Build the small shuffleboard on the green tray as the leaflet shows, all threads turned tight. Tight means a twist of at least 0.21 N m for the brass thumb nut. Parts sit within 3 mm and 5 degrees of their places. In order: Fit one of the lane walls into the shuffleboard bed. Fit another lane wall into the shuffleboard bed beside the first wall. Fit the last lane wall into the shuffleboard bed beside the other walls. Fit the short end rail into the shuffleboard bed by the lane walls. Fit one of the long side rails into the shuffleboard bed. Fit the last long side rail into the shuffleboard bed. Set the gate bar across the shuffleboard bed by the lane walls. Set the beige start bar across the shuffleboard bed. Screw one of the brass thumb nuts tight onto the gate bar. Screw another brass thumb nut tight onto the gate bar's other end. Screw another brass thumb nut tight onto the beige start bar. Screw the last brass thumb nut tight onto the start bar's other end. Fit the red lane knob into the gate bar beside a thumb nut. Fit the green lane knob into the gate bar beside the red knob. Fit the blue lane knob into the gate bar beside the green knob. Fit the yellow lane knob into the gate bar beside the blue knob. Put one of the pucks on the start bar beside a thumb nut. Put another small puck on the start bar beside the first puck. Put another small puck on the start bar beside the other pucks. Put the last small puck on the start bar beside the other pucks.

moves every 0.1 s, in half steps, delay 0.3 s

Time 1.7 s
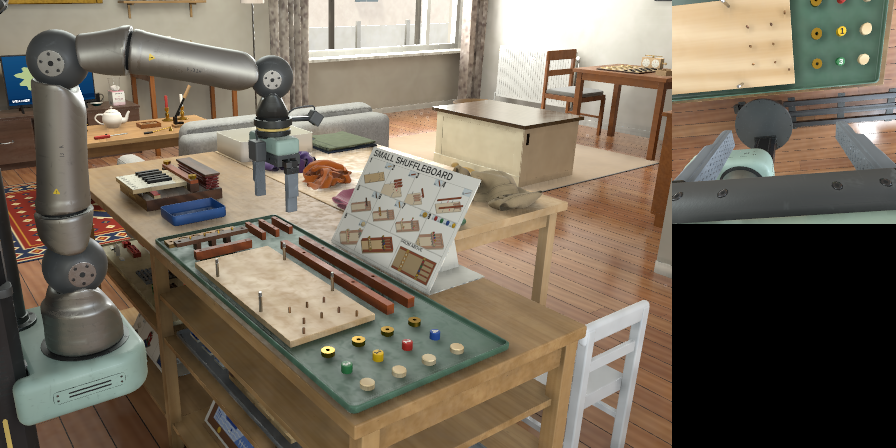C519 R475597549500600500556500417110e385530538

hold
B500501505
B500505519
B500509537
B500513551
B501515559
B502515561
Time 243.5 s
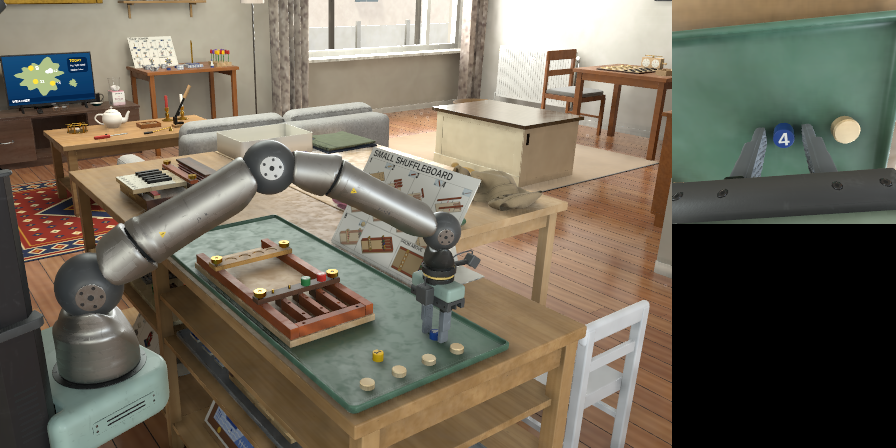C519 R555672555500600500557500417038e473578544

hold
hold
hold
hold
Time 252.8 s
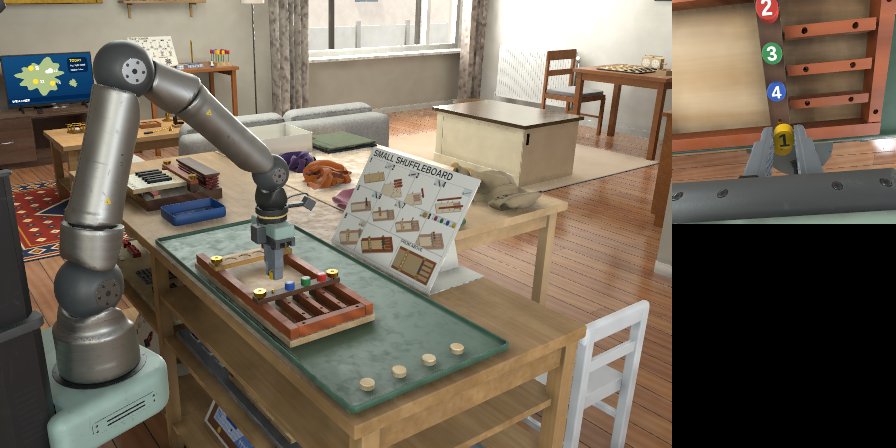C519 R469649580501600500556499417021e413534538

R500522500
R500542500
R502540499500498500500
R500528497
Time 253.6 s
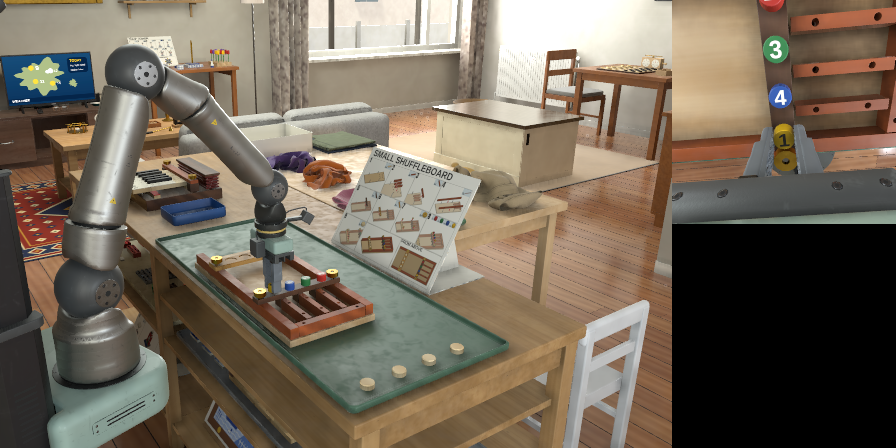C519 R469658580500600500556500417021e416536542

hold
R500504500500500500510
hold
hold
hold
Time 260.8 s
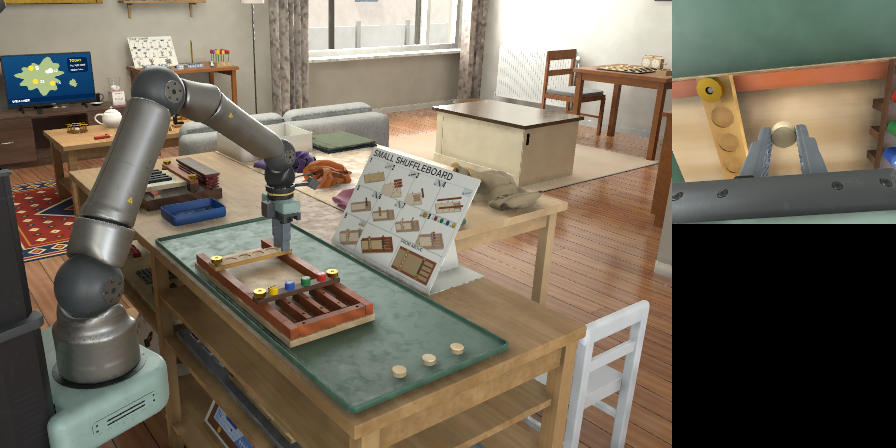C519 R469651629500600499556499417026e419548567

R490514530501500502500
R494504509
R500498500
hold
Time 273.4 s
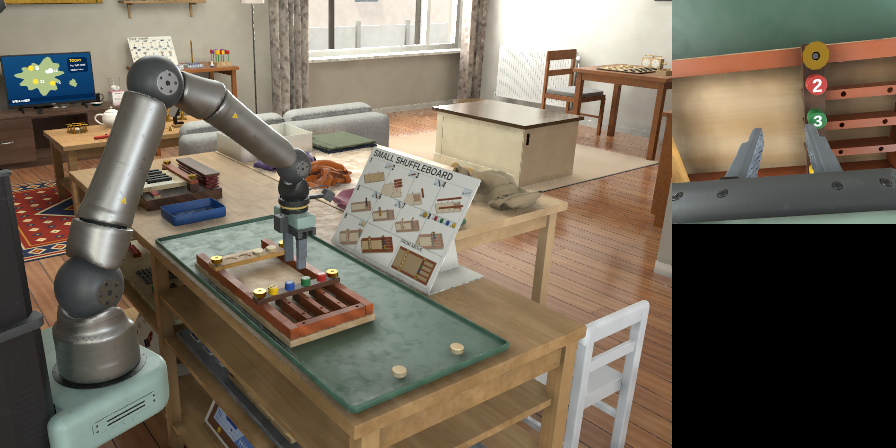C519 R482651598500600500556500417044e421541554

R556500414
R556500414e525504484
R556500414e527506485
R556500414
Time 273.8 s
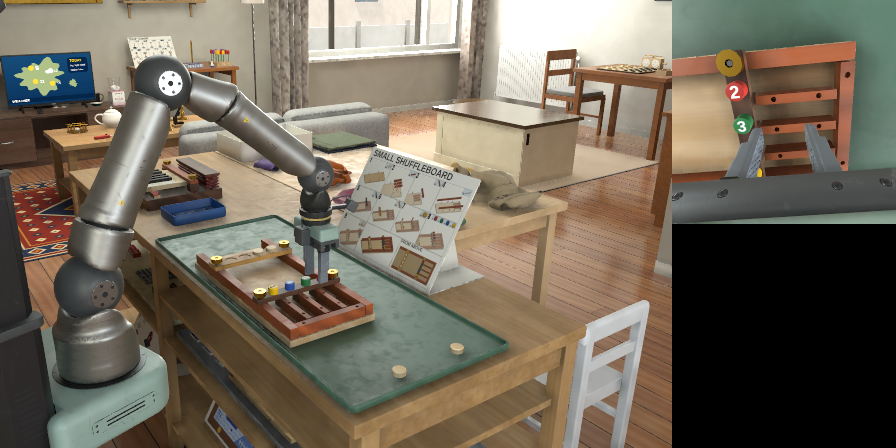C519 R494651579500600500556500417044e426541547

R556500411
R558500413
R556502414
R556502414
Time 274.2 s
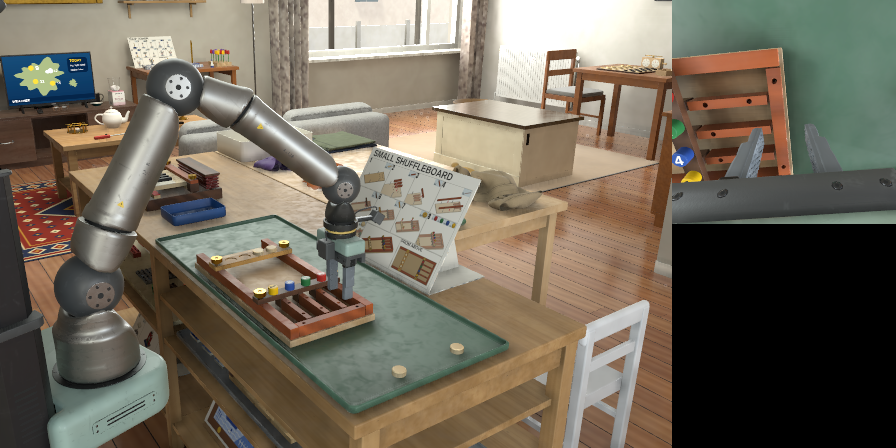C519 R507651559500600500556500417044e433542543

R556504414
R556508414
R553520416
R549532424
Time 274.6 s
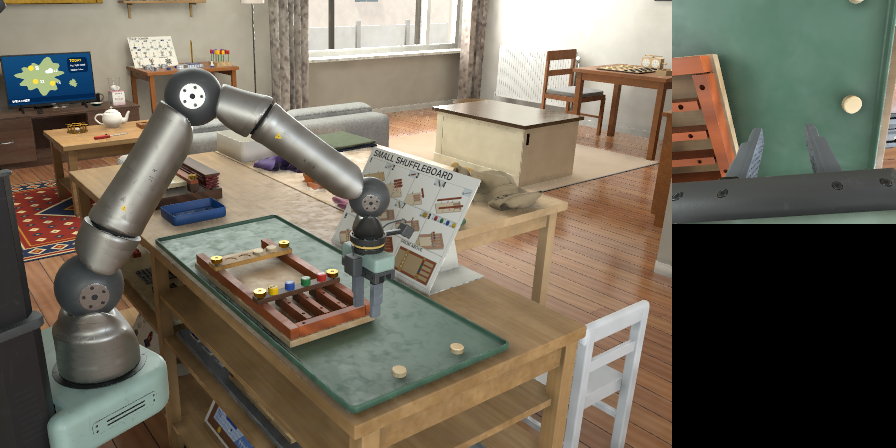C519 R520651540500600500556500417044e442545538

R535542447
R520546470
R508530487
R502510496
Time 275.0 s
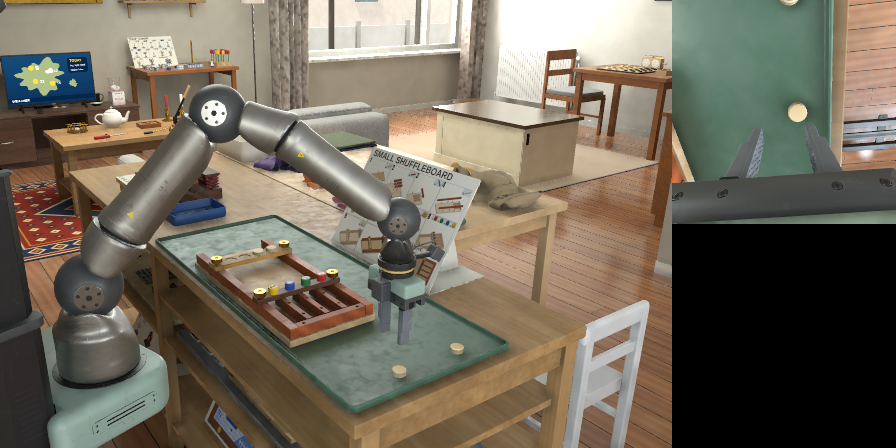C519 R532656523499600500556500417044e453552533

hold
hold
R500524500
R500548500
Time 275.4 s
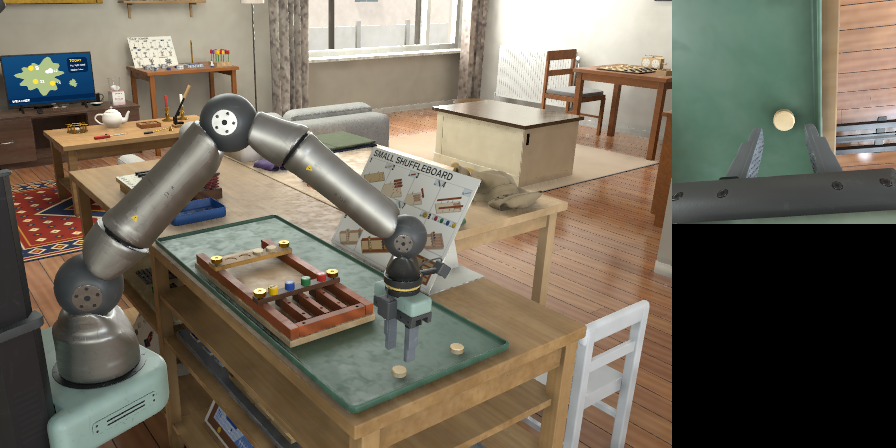C519 R534662520500600500556500417044e458555531

R500548500500498500500
R499532498
R500516500
hold
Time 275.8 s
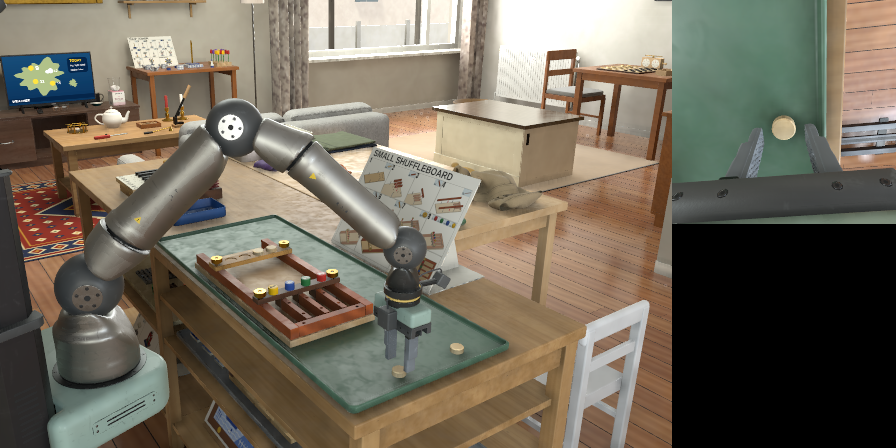C519 R534669520500600500556500417044e460557531

hold
R500500500500500500460
R500500500500500500460
R500500500500500500465
hold
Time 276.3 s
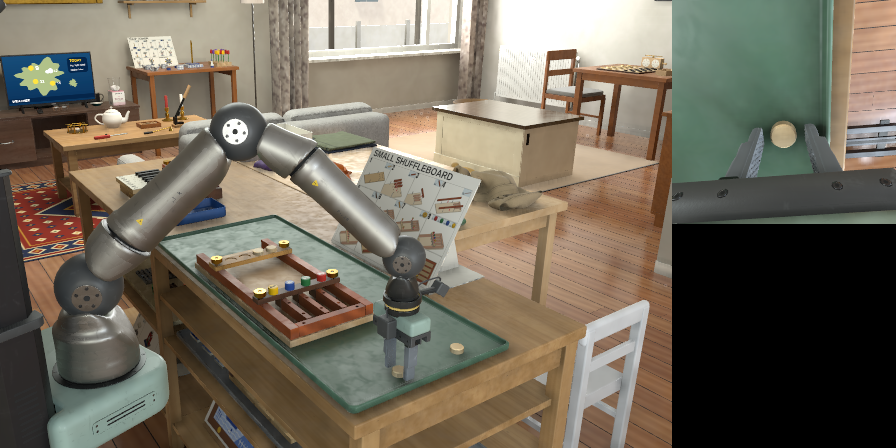C519 R534671520500600500557500418044e462559531

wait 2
R498470504
R493438510
R477424527
R464428546
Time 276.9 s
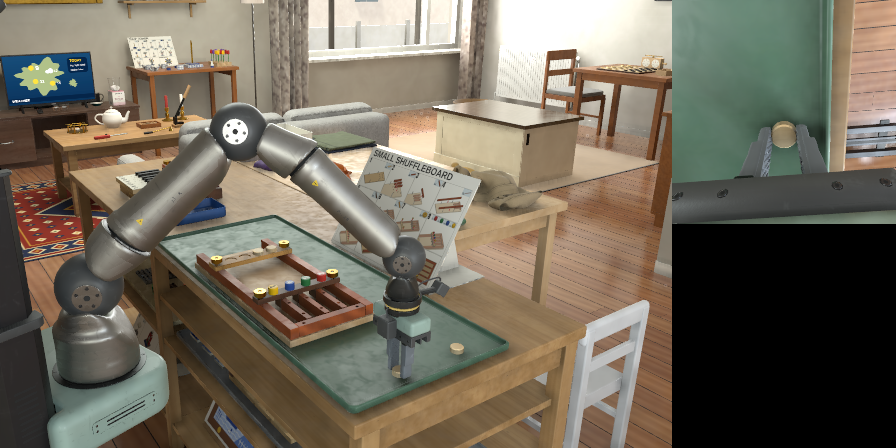C519 R534671520500600500557500418026e462559531

R453442564
R445464573
R439482579
R437492583
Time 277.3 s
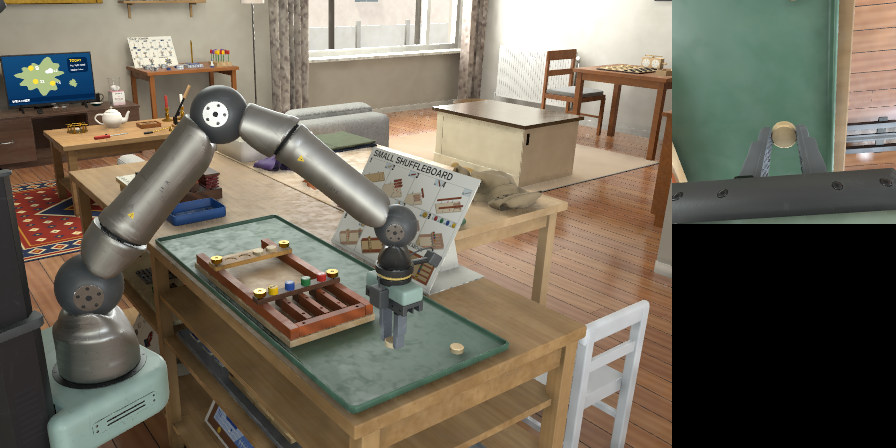C519 R529656526500600500557500418026e452551533

R437498583
R439500582e455484526
R439500582
R438500585
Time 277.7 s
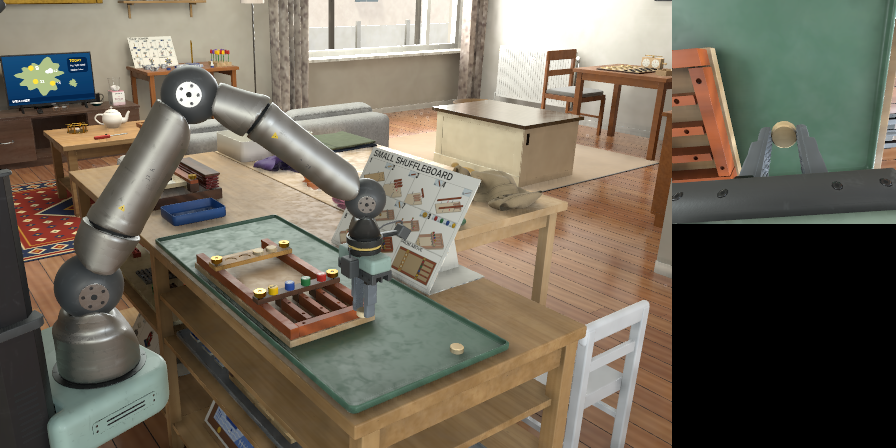C519 R515651543500600500557500418026e439544538

R439500582
R437500583
R437500583
R437500583
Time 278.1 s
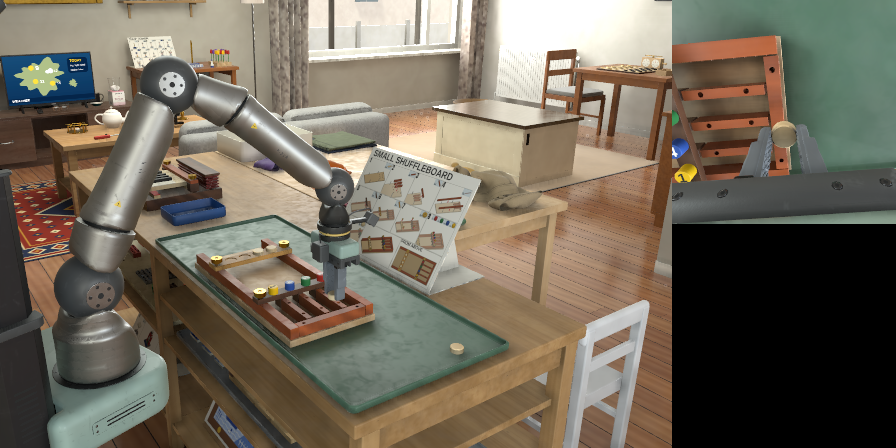C519 R501651562500600500556500417026e430540543

R437500583
R437500583
R439500582
R437500583
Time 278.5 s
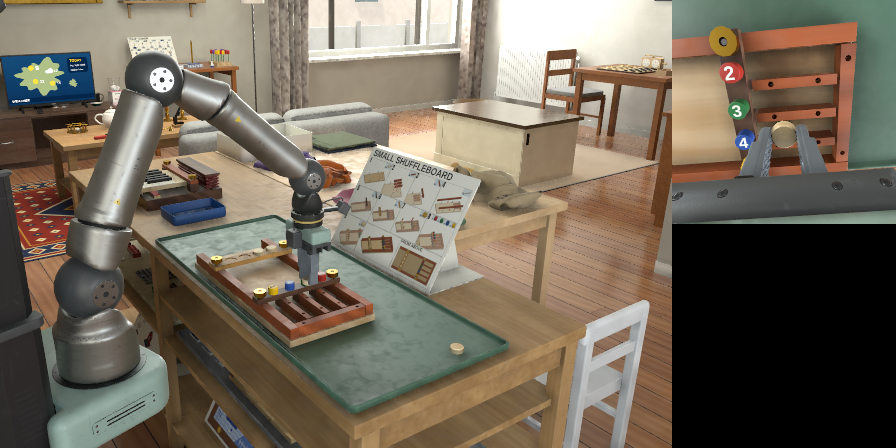C519 R487651580500600500557500418026e422539546

R437500583
R437500583
R437502583
R440502584
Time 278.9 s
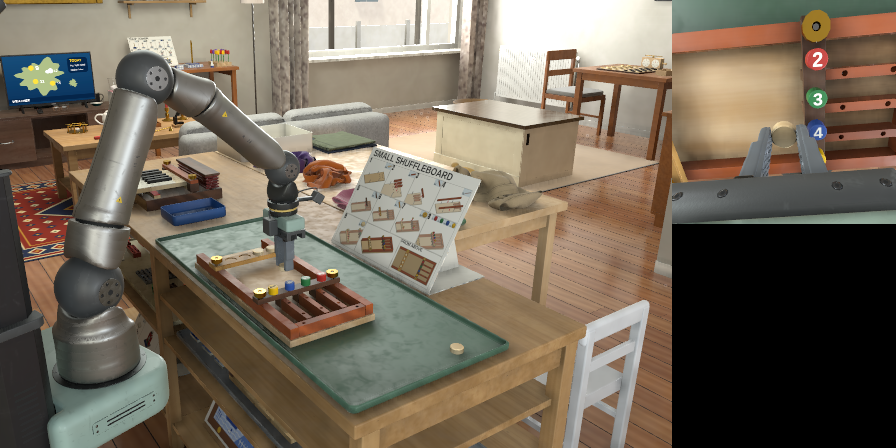C519 R473651599500600500557500418026e417539551

R439504582
R441508578
R451516566
R464520549
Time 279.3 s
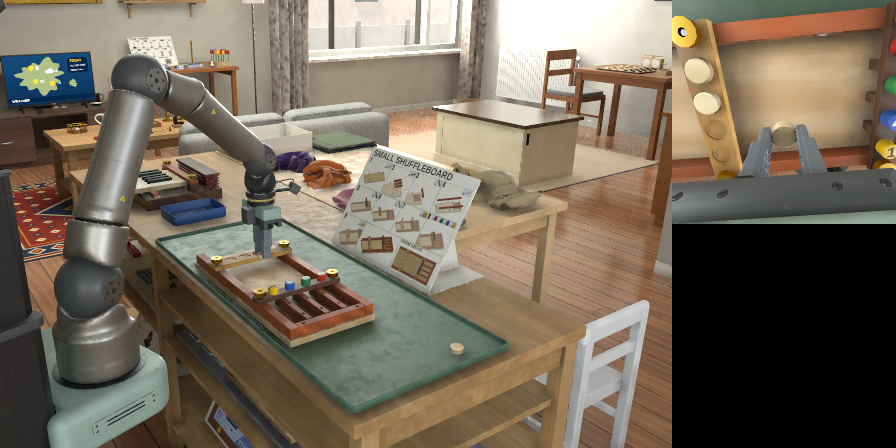C519 R458651618500600499557500418026e413541558

R482514526
R495504506
hold
hold
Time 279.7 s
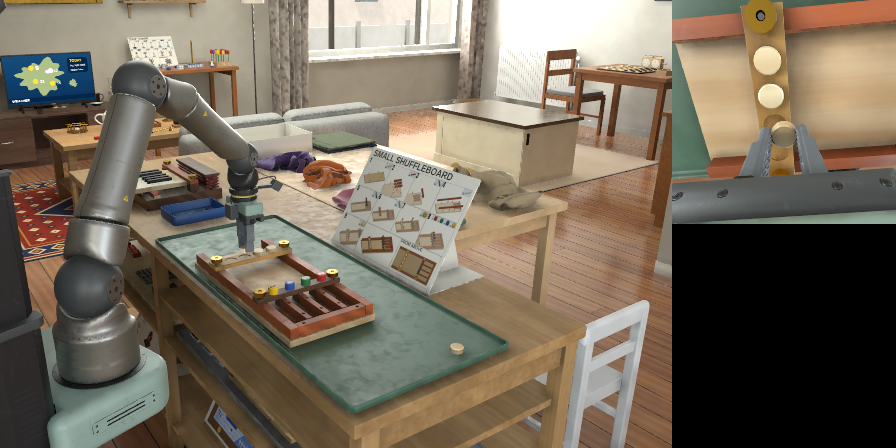C519 R447654632500600499557499418026e410545567

R501512502500502500500
R501524502
R501522502
R500514500
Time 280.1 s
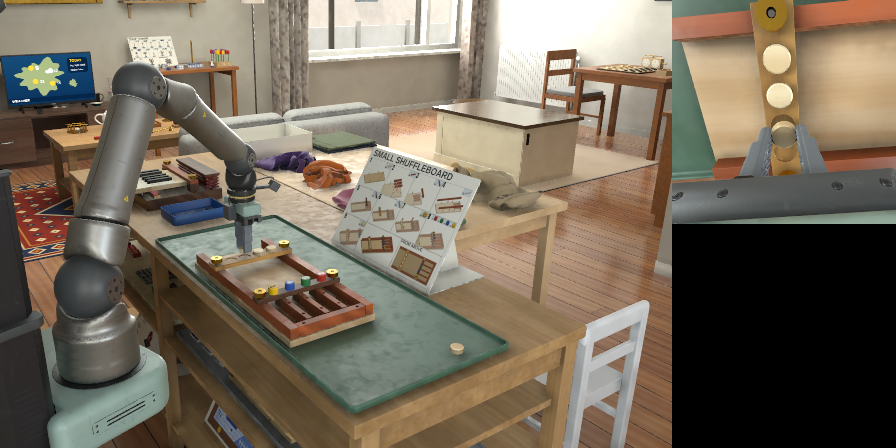C519 R446655633500600500557500418026e410546567

hold
R500504500
hold
hold
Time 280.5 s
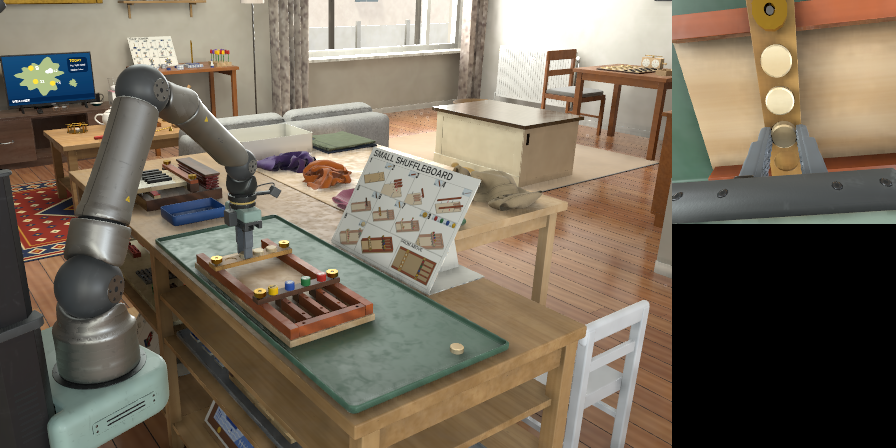C519 R447659633500600500556500417026e411547569

R498504501500500500511
hold
R500502500
hold
hold
